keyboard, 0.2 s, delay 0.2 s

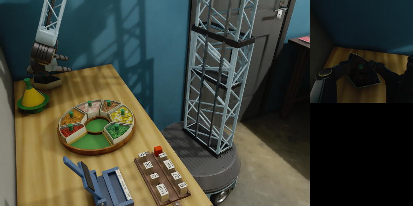R -563 616 1211, -38 64 67, 87 0 49, 39, tips 0 -32 175, 30 125 157, 0 30 178, -30 122 159. Camera 1525, 0 56 83, 100 0 0

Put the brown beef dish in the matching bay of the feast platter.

> f8 s1 x9 thumb 0 2 0 middle 0 -4 0
